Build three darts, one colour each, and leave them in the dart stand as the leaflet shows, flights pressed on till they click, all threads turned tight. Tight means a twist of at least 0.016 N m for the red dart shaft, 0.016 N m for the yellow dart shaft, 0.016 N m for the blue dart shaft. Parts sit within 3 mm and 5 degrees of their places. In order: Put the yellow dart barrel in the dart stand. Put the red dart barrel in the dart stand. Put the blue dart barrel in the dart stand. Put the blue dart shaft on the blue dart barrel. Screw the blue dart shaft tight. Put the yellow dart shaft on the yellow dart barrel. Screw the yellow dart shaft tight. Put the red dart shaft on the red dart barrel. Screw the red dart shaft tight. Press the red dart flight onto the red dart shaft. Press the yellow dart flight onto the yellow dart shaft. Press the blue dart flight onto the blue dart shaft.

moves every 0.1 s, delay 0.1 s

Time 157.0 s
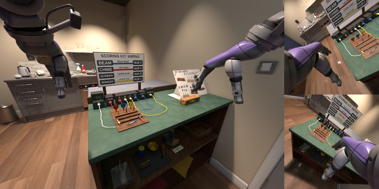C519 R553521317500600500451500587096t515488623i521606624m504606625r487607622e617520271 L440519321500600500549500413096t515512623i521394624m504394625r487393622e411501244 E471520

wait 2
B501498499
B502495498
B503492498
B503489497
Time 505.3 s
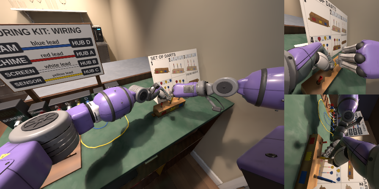C538 R543579351490571570401488498000t514536624i518553625m507545563r490543556e619519270 L539587354581559491489500401000t513458623i517451625m506456568r490459560e447551279 E476538

Rt500499500i500502500
Rt500497500i500503500
Rt500496500i498506500m500501503r500499504
Rt501498500m500500505r500499505
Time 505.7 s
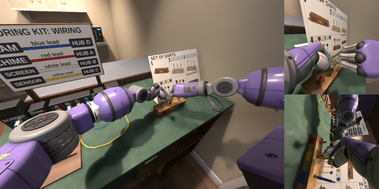C538 R543578351490571570401489498002t514533624i517556625m507545563r490543556e619519270 L539587354581559491489500401000t513458623i517451625m506456568r490459560e447551279 E476538

Rm500499504r500499506
Rm500498507r500499505
Rr500499505
Rm499500505
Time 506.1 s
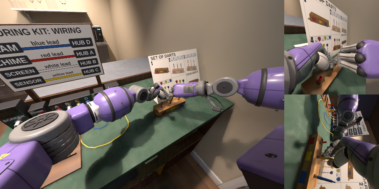C538 R543578351490571570401489498005t515532624i516561625m507543570r490541563e619519270 L539587354581559491489500401000t513458623i517451625m506456568r490459560e447551279 E476538

R502501500500497500500
R503501500501492500500m500500502
R502500500501488500500m500500501
R502500500501484500500
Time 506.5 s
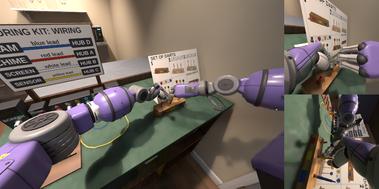C538 R543579351485571569401489490005t515532624i516561625m506544574r490541566e619522269 L539587354581559491489500401000t513458623i517451625m506456568r490459560e447551279 E476538

R502501501502482500500
R503500501502483500500
R503500501502483500500
R503501501502483499500
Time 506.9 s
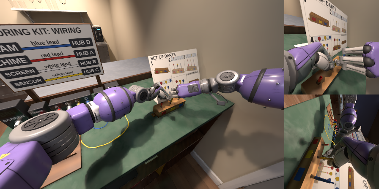C538 R543578351469569565407490466005t515532624i516561625m506544574r490541566e619527271 L539587354581559491489500401000t513458623i517451625m506456568r490459560e447551279 E476538

R502501501502483499500
R503500501502483500500
R502500501502487500500
hold
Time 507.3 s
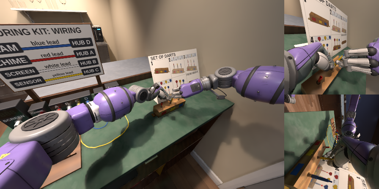C538 R544579351454567558418491444005t515532624i516561625m506544574r490541566e617530276 L539587354581559491489500401000t513458623i517451625m506456568r490459560e447551279 E476538

R501500500500499500500
hold
Rt500501500i500501500
Rt500505500i500496500
R501501500i500497500
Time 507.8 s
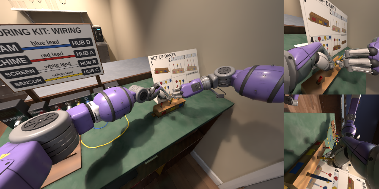C538 R544578351452567557419492442005t515532624i516561625m506544574r490541566e617530277 L539587354581559491489500401000t513458623i517451625m506456568r490459560e447551279 E476538

Rt500505500i500496500
Rt500501500i500496500
Rt500499500
Ri500496500
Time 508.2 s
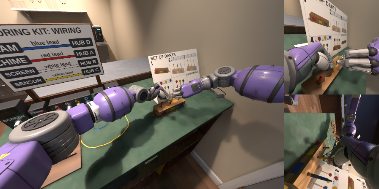C538 R544579351452567557419492442000t515536625i516556625m506544574r490541566e617530277 L539587354581559491489500401000t513458623i517451625m506456568r490459560e447551279 E476538

Ri500495500
Rt500503500i500497500
Rt501507498i501495498m500500499r500500499
Rt501510497i501492496m500500497r500500497
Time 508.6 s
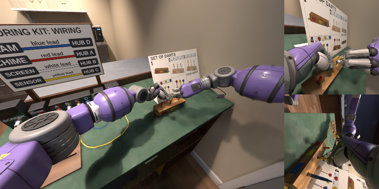C538 R544579351452567557419492442000t515535625i516553626m506544574r490541566e617530277 L539587354581559491489500401000t513458623i517451625m506456568r490459560e447551279 E476538

Rt501510497i501494497
Rt501508497i501496497m500500497r500500497 L505501500
Rt501509497i501495497m500500497r500500497
Rt501508498i501495497m500500497 L504501499
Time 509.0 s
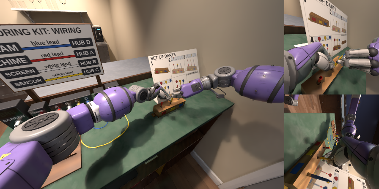C538 R544579351452567557419492442000t515537624i516553626m506544571r490541562e617530277 L539587354580559491489500401000t513459624i517451625m506456568r490459560e448551279 E476538

Rt500504499i500496498m500500497r500500497
Rt500503499i500496499m500500497r500501498
Ri501496499m500500499r500501500
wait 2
Rt501505499i501495498m500500501
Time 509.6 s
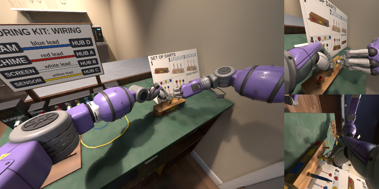C538 R544579351452567557419492442000t515536624i517554626m506544567r490542560e617530277 L539587354581559491489500401000t513459624i517451625m506456568r490459560e447551279 E476538

Rt501510497i501490496m500500499
R500500500500502500500t501512496i502488495m500501498r500501498
R500500500499504500500t501512496m500500497
R500500499499508500500t501512496m500500497r500501497
R499500499499513500500m500500498
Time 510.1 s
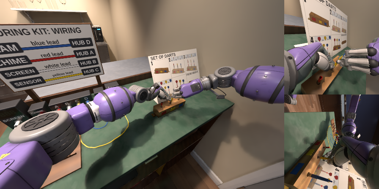C538 R544579351455568558417491445000t515537624i517553625m506544565r490543558e617530276 L539587354580559491489500401000t513459623i517451625m506456568r490459560e447551279 E476538

R499500499498515500500t501512496m500501498
R499500499498516500500
R499500500499515500500
R499500500499515501500
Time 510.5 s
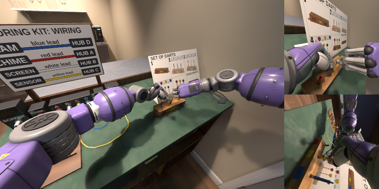C538 R543579351468569565407490465000t515537624i517553625m506545563r490543556e619528272 L539587354581559491489500401000t513459623i517451625m506456568r490459560e447551279 E476538

R499500500498516501500
R499500500498516500500
R500500500498515500500
R500500500499514500500
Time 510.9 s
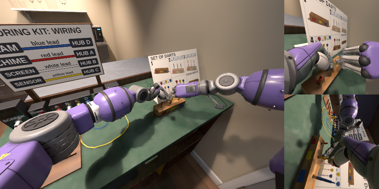C538 R543579351483571569401489487000t514537624i517553625m506545563r490543556e620524269 L539587354581559491489500401000t513458623i517451625m506456568r490459560e447551279 E476538

R499500500499509501500t503514495i501488495r499500499
R500500500500503501500t504516494i502485493
Rt504512496i502490496
Rt504513496
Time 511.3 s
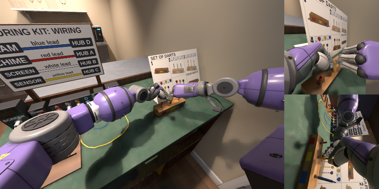C538 R543579351490571570401488498000t514537624i517553625m506545563r489543556e619519270 L539587354581559491489500401000t513459623i517451625m506456568r490459560e447551279 E476538

Rt503510497i501493497
Rt500503499i499497499 L501501499
Rt499500500i499500500 L496499498
Rt500499500i500501500 L488492496
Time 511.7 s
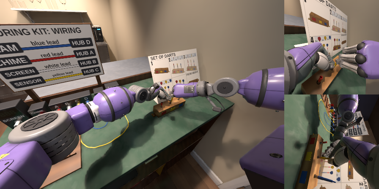C538 R543579351490571570401488498000t514537624i517554625m506545563r489543556e619519270 L539587354581559491489500401000t513458623i517450625m506456568r490459560e447551279 E476538

R500499500499500500500t500498500i500501500 L480485494500500501500i500504499
R500495501497500499500t500497500i500501499 L472484488500499503500
R500490501494500499500t500494500i499505499m500500502r500499502 L468487482499499505500e462477493
R500485501489500498500i498509500m500501504r500499505 L465489478499499507500
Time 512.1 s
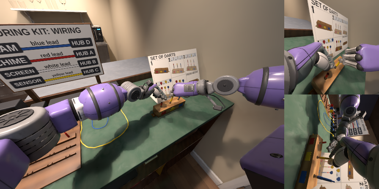C538 R543577351490573567401489498001t514534624i517556625m506545563r489543556e619519270 L529581350579561492490500400000t513459624i517449625m506456568r490459560e437547278 E476538

R499481502484500498500t501496500m500499505r501497506 L464490476500499508500i501505498
R499483503482500497500i499504501m500498507r501498506 L463491476500498508500
R499485503482500497500r501499505 L463491476499498508500t503496499e466481483
R498487502482500497500m500500505r500500504 L464491476499499508500e467479481
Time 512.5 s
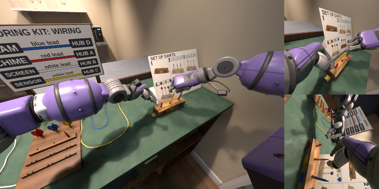C538 R543571351493587549400492500009t515530624i515564625m506544570r490540563e618522273 L514577340572569495494499400000t513459624i517449625m506456568r490459560e420539273 E476538

R496488500482500498500m500500502 L464491476499499508500t503497499i501504499
R487492497485501498500m500500502 L463490475499499509500
R477497493490501498500 L462489475499499509500t502497499
R467503489494500499500m500500501 L464491476499499508500i500504499e475482475
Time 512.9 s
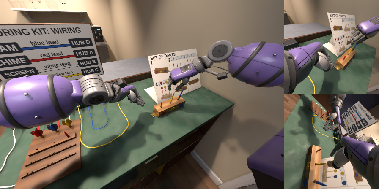C538 R539567350496596528400495502009t515530624i515564625m506543573r490540566e613532283 L498573330563578496496498400000t513460624i517450625m506456568r490459560e407531264 E476538

R460505486496500500500 L464491476500499508500e476481473
R456507484497500500500 L463490476500499509500t502497499m500500501
R457507484498500501500e481516520 L463491476499499509500t502496499i501502499
R458506484498500501500e479512520 L464491476499499508500
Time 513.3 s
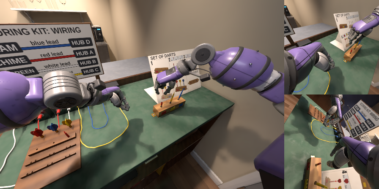C538 R522569344496597522400496502009t515530624i515564625m506543574r490540566e606540292 L482569320554584498499498400000t513461624i517451625m506456568r490459560e397523252 E476538

R457506484498500501500 L463491476499499508500t502496499i501500500r500500501
R458506484498499501500 L464491476499498508500t502496499m500500501
R458506484497499500500 L464491476499498508500i500499500r500500502
R458506485497500500500 L464491477499499508500t502497499m500500501e487490464
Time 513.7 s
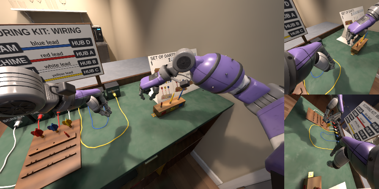C538 R504572337495598519400494502009t515530624i515564625m506543574r490540566e597547301 L466566310544590499502497400000t513461624i518451625m506456569r490459561e388519238 E476538

R457506485498500501500 L464490477499499509500m500500501
R457507484498500501500 L463490476500498509500m500500501
R457506484498500501500 L464490476500499508500t502496499
R457506484497500501500 L463491476499499508500
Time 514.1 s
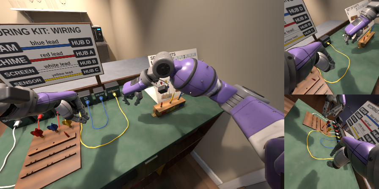C538 R486574330495599515400494502009t515530624i515564625m506543574r490540566e582553309 L450562299532595500505498400000t513462624i518451625m506456570r490459562e383516223 E476538

R458506484497500500500 L464492476499498508500
R458506485498500500500 L465491477499498508500m500500499
R457506484498500501500e461505507 L464491477499499509500e499503464
R457507484497500501500 L463491476499499509500
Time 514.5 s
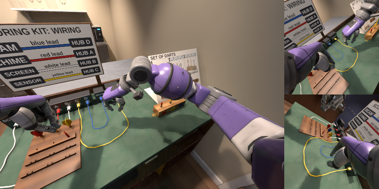C538 R468577324494599511400494503009t515530624i515564625m506543574r490540566e565557315 L434558290521598500507498400000t513461624i518451625m506456570r490459562e381518207 E476538

R457507484498500501500 L464491476500498508500t501497499
R457507484498500501500 L464491476500498508500
R457506484498500501500 L463491476499498509500
R457506484497500501500 L463491476499498509500r500500499
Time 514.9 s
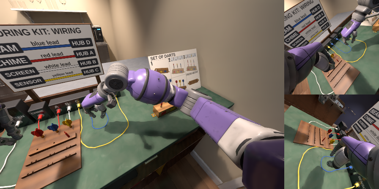C538 R449580317493600507400493503009t515530624i515564625m506543574r490540566e548560316 L418555279509600500510500401000t513462624i518452625m506456569r490459562e381522191 E476538

R458506485498500501500 L467492478499498507500
R457506485498500501500 L479494486500499505500
R458506484498500501500 L492498495m500500499
R458507484497500501500 L499500500t501496498
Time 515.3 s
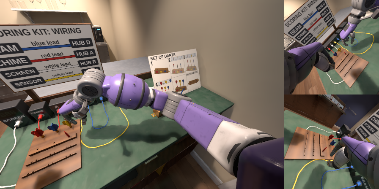C538 R431583310493600503400493503009t515530624i515564625m506543574r490540566e531561314 L407552272500600500512500401000t513462624i518452625m506456569r490459561e383526181 E476538

R461506486e466497490
R476503491499500501500
R492500497
Lt502497499r500500499
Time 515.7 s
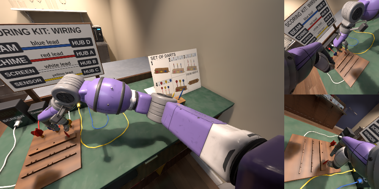C538 R418584305493600500400493503009t515530624i515564625m506543574r490540566e517560310 L407552272500600500512500401000t513462623i518452625m506456568r490459561e383526181 E476538

hold
Li500498500
hold
R499500500
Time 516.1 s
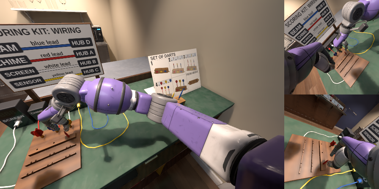C538 R418584305492600500400492503009t515530624i515564625m506543574r490540566e517560310 L407552272500600500512500401000t513462623i518452625m506456568r490459560e383526181 E476538

Lt501497499
R499500500
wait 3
R500510499
R500520499
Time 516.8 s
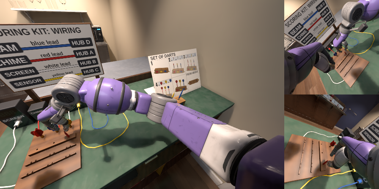C538 R417585305492600500400492503009t515530624i515564625m506543574r490540566e517560310 L407552272500600500512500401000t513462623i518452625m506456568r490459560e383526181 E476538

R501523499
R501518500
R500511500
hold
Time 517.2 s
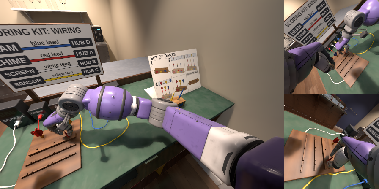C538 R418593305492600500400492503009t515530624i515564625m506543574r490540566e518564309 L407552272500600500512500401000t513462623i518452625m506456568r490459560e383526181 E476538

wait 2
Rt500505500i500495500
hold
Ri500494500
Rt500504500i501494500
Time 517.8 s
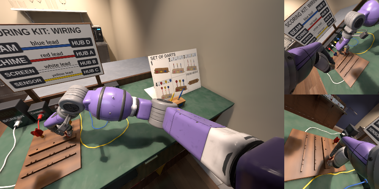C538 R418593305492600500400492503004t515533624i515561626m506543574r490540566e518565308 L407552272500600500512500401000t513462623i518452625m506456568r490459560e383526181 E476538

Rt500504500i501494500
Rt500504500i501494500 Li501497500
Rt500501500 Li501497500
Rt501504499i501495498 Li500497500
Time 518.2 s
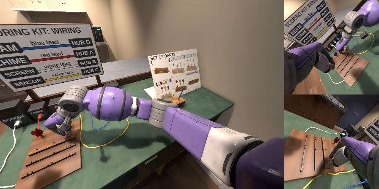C538 R418593305492600500400492503000t515536625i516555626m506543574r490540566e518565308 L407552272500600500512500401000t513462623i519452625m506456568r490459560e383526181 E476538

Rt501509497i501491496m500500497r500500497
hold
Rt501511497i502491497m500500497r500500497
Rt501510497m500500497r500500497
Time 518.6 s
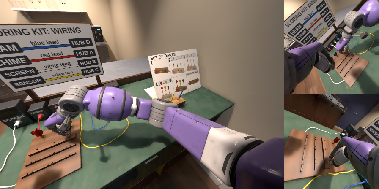C538 R418593305492600500400492503000t515537624i516554625m506543572r490540564e518565308 L407552272500600500512500401000t513462623i519452625m506456568r490459560e383526181 E476538

Rm500500497 Li500498500
Rt501507498i501491497m500500497r500500497
Rt501505499i500494498m500500497r500501497
Rm500501498r500501499
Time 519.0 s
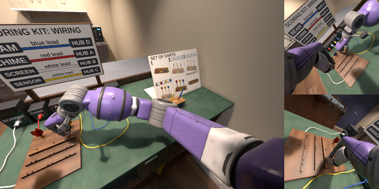C538 R418593305492600500400492503000t515538624i517554626m506544568r490540560e518565308 L407552272500600500512500401000t513462623i519452625m506456568r490459560e383526181 E476538

Ri500495498m500501500r500501500
Rm500500501r500501501
hold
hold
